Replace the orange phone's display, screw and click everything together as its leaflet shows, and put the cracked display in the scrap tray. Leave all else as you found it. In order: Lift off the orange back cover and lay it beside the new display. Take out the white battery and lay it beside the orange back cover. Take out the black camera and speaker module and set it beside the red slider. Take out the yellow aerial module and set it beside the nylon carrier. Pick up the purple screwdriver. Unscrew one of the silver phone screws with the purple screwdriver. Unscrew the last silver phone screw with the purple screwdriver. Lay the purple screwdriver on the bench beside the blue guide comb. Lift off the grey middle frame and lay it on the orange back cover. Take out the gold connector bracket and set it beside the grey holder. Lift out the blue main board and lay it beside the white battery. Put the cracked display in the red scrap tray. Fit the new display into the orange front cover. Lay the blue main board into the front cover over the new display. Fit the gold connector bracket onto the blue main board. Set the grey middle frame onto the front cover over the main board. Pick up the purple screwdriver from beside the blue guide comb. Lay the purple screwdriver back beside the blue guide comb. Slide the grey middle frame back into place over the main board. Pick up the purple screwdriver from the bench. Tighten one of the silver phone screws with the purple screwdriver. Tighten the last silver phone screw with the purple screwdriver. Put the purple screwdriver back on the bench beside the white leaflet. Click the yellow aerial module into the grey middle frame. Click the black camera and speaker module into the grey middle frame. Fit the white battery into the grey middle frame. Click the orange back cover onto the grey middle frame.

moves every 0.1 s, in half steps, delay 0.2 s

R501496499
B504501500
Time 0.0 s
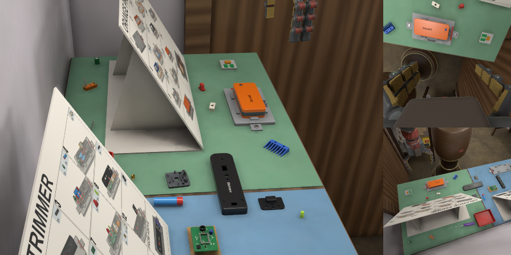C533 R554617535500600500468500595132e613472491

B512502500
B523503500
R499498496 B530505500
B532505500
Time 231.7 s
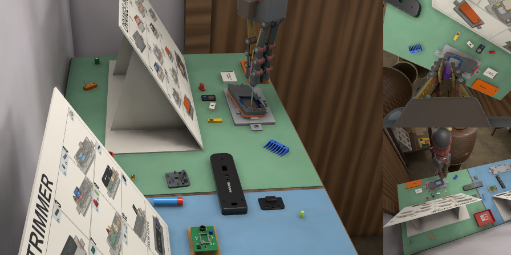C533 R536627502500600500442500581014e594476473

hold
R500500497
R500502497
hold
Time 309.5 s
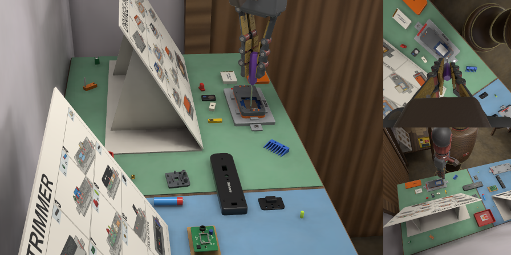C533 R535624502500600500586500449014e595474472

R499498499500372500500
R500498497500372500500
R500498497499372501500
R501498496499372501500
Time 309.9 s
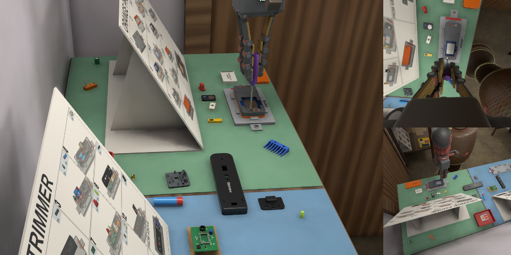C533 R534624502501600500589500545014e595475473

R501498496499374501500
R501498496500374500500
R501498496500372500500
R503498494500372500500
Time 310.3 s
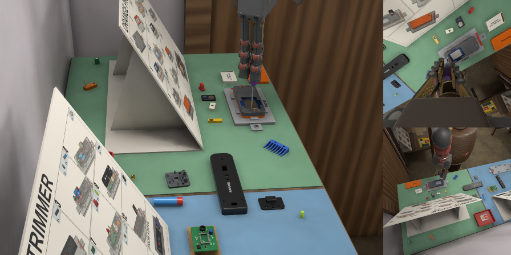C533 R534625501500600500521500598014e594475472

R504498496499380501500
R504500499499422501500
R503502500
R501500499501494501500
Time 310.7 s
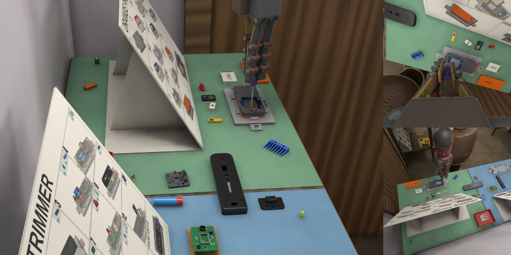C533 R534625501500600500446501584014e594475472

R499498499
hold
R499498499
R499500499
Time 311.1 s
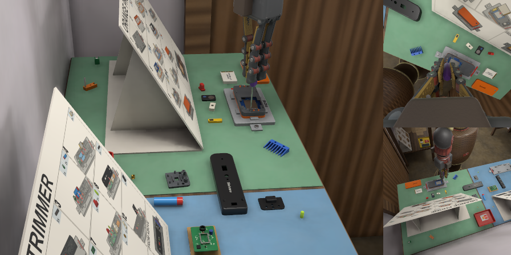C533 R534625501500600500444500583014e594475472

R499500499
hold
R500500497
hold
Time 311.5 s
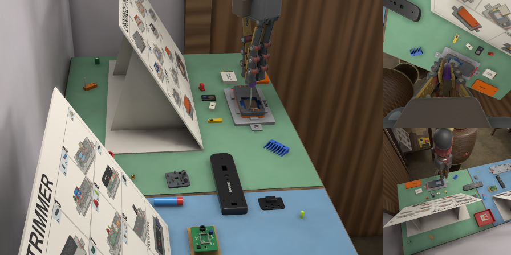C533 R533626501501600500444500583014e593476472

hold
hold
R503498500499546501500
R506498503499592501500
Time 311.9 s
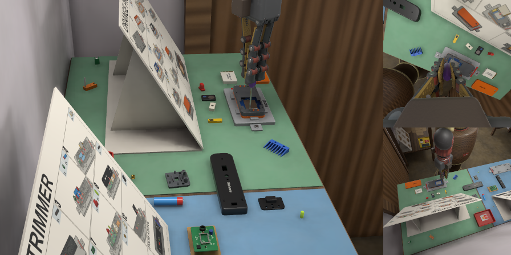C533 R533626501501600500444500583014e593476472

R506498503500616503500
R506498503501618501500
R506498503501618499500
R506498503499618499500
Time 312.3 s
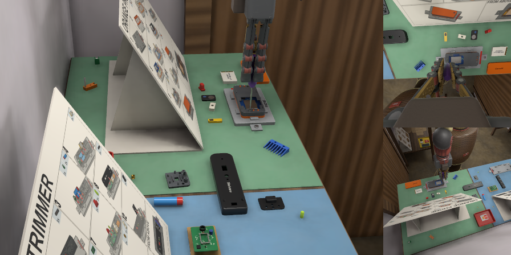C533 R534626501499600500512500599014e594475473

R506498503500618500500
R506498500500618500500
R507498499501618499500
R507498499501618499500
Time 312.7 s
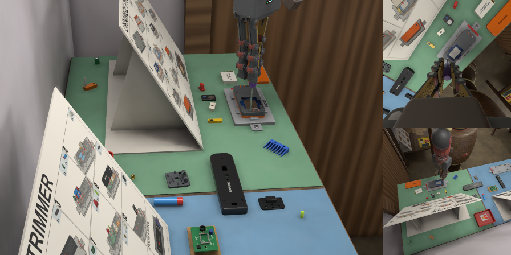C533 R534626502500600500581500558014e594475473

R506498497500618500500
R506498497500618500500
R506498497500618500500
R506498497500618500500
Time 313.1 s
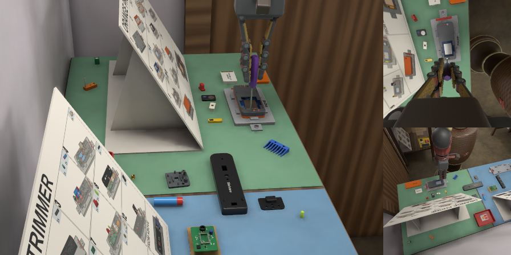C533 R535626502500600500598500480014e594475473

R504498496500618500500
R504498496500606500500
R503490497500552500500
R501484499499488501500
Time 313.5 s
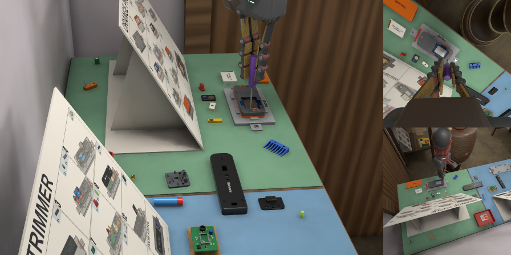C533 R536626502501600500553500415014e595475473

R500484500499430501500
R501492501499394501500
R500498503500376500500
R499498501500372500500
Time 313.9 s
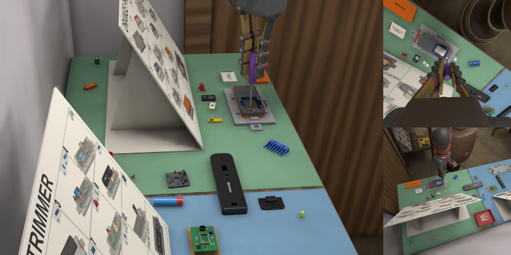C533 R535624502500600500580500439014e596474472

R499498501500372500500
R499498499499372501500
R499498499499374501500
R499498499500374500500
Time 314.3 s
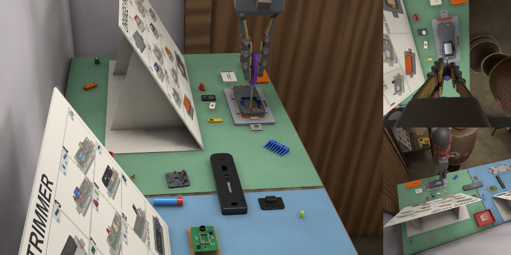C533 R535624502500600500597500525014e595475473

R497498497500372500500
R499498496500372500500
R500498494499372501500
R500498494499372501500
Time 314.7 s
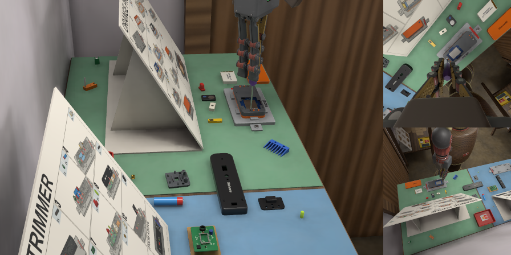C533 R534625502501600500551500586014e594475473

R503498494499372501500
R503498494500380500500
R504500496500422500500
R503502497
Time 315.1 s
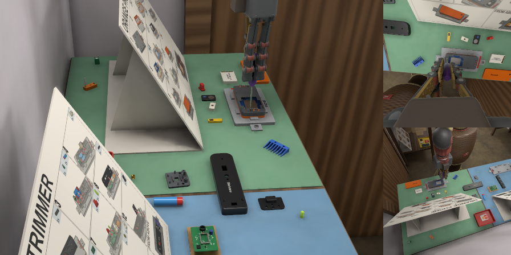C533 R534625501500600500456500590014e594475472

hold
R506498500
hold
R507496499
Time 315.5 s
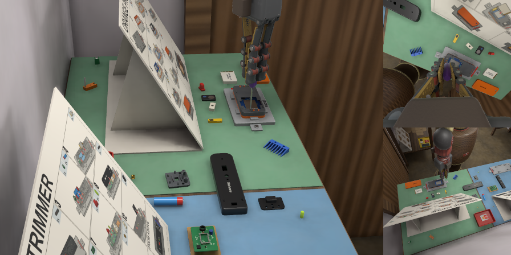C533 R534626501501600500444500583014e594476472

R507496499500498500500
R507498499
hold
R504500499
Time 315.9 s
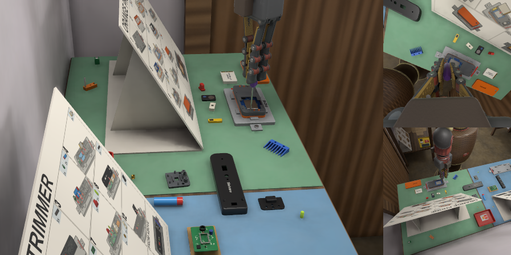C533 R534626501499600500444500583014e595475472

hold
R504500499
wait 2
R503500500501546499500
R500498503501592499500
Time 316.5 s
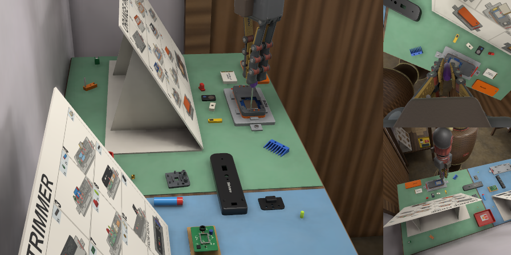C533 R534626501499600500444500583014e594475472

R500498503500618497500
R501498501500618500500
R504498501500618500500
R504498501500618500500
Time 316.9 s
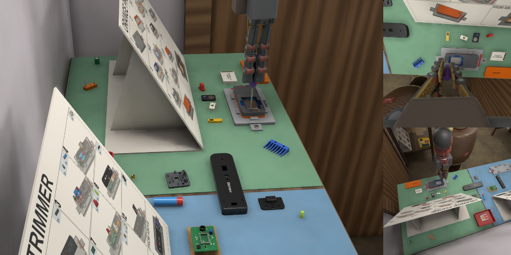C533 R534626501500600500502500600014e594476473

R504498501500618500500
R504498501501618499500
R506498500500618500500
R506498500500618500500
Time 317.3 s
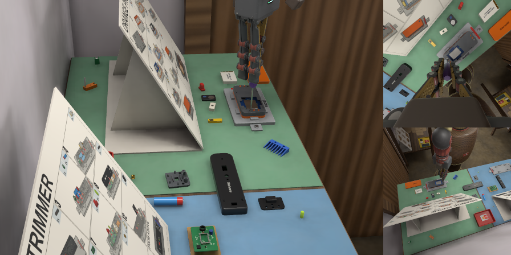C533 R534626502500600500575500567014e594476473

R506498497501618501500
R506498497501618501500
R504498496500616500500
R504498496500616500500
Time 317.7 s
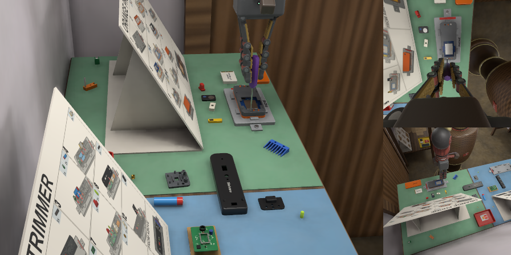C533 R535626502500600500599500490014e594475473

R504498496500618500500
R504498496500608500500
R503490497500554500500
R501484499500488500500
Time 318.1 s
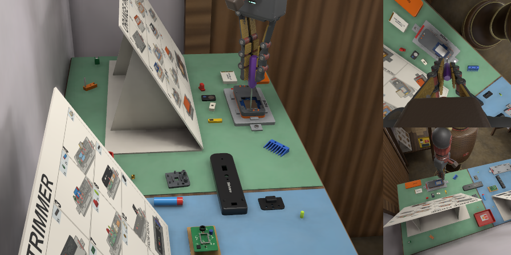C533 R535626502500600500560500420014e595475473

R500484500500428500500
R501492501499392501500
R499498501499376501500
R499500501499374501500
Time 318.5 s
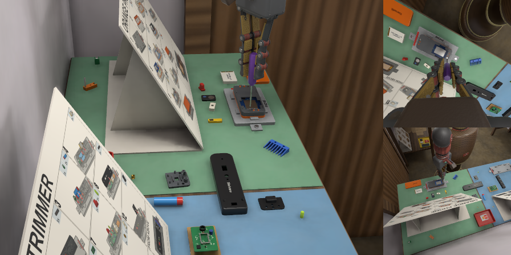C533 R535624502500600500573500431014e596474472

R499498499500374500500
R500498497500372500500
R500498497500372500500
R500498497499372501500
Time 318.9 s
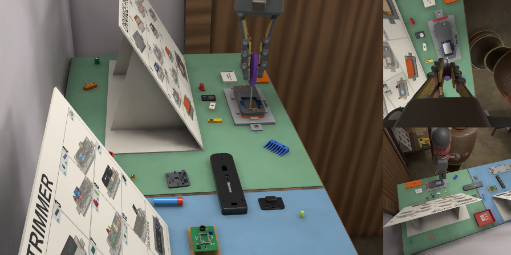C533 R534624502500600500599500513014e595475473

R500498497499374501500
R501498496499374501500
R501498496500372500500e490498501
R503498497500372500500
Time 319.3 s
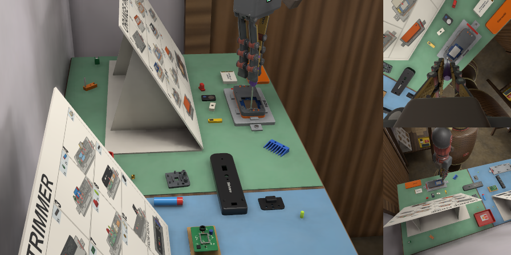C533 R534625502500600500552500586014e595475473

R503498497500372500500
R504500496499380501500
R503500497500422503500
R501500499501468501500
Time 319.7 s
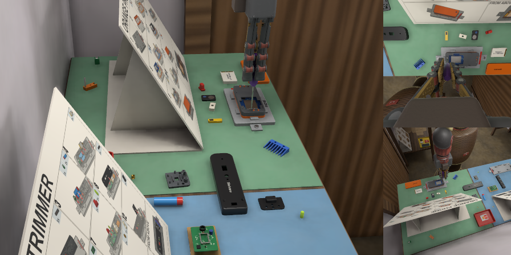C533 R534625501501600500465500594014e594475473

hold
R499500499500500500500
hold
R499500499
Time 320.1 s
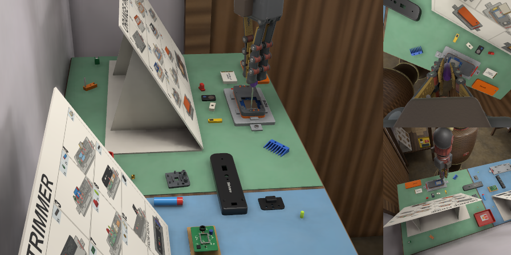C533 R534626501500600500444500583014e593475473

R499500499
R499500499
R499502499
hold
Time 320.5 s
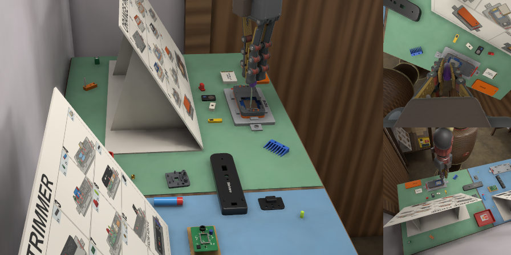C533 R534626501501600500444500583014e593475473

hold
R501500499
hold
hold
R503500500501542501500
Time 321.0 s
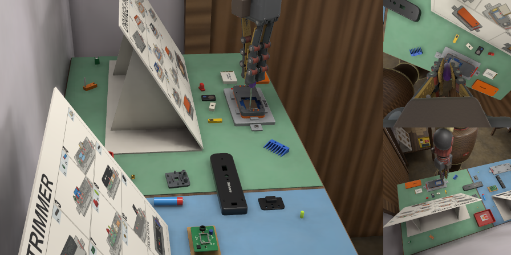C533 R533626501501600500444500583014e593475473

R504498501501584501500
R506498503501606501500
R506498503500606500500
R506498503500606500500
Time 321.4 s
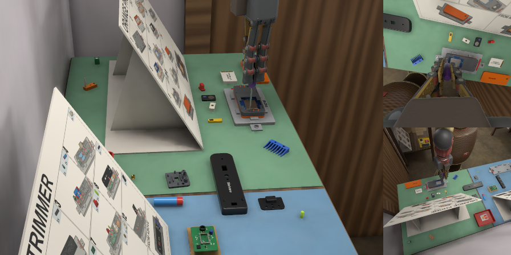C533 R533626501500600500486500599014e593475473

R504498501500606500500
R506498500500606500500
R506498500500606500500
R506498500500606500500
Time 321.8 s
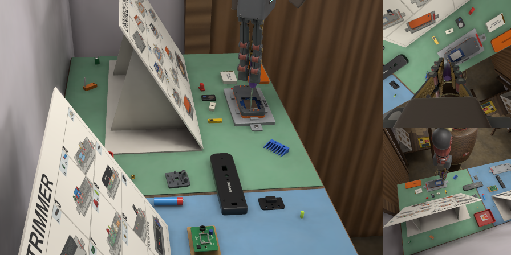C533 R534626502500600500557500582014e593475473

R506498500500606500500
R504498499500606500500
R506498497500606500500
R506498497500606500500
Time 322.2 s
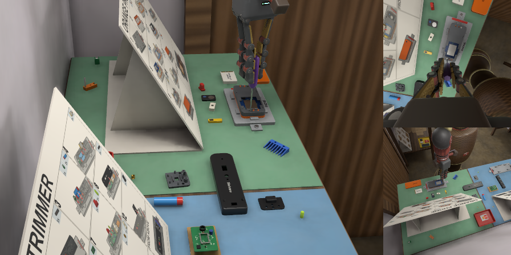C533 R535626502500600500598500522014e594475473

R506498497500606500500
R506498497500606500500
R504498496500602500500
R503500497500586500500
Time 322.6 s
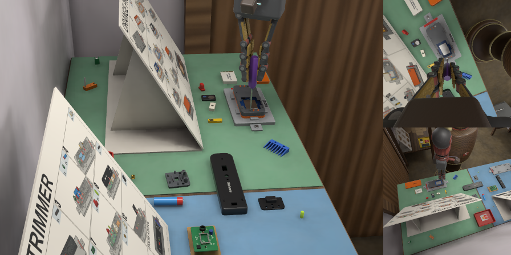C533 R535626502500600500587500450014e594475473

R503500497500566500500
R503500500500550500500
R503500500501538501500
R503500500501522501500
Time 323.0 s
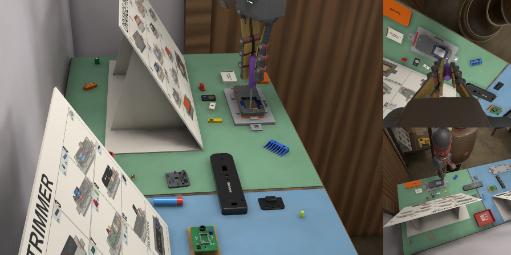C533 R535626502500600500551500414014e594475473

hold
hold
R503500500500508500500
R503500500500516500500
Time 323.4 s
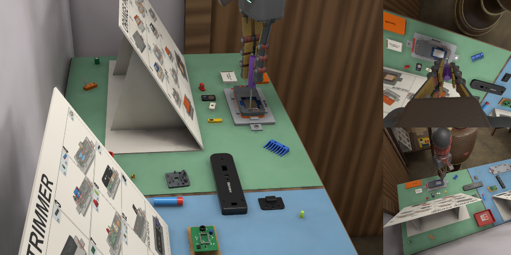C533 R536626502500600500542500409014e594475473

R503500500500514500500
hold
R501496499500500500500
hold
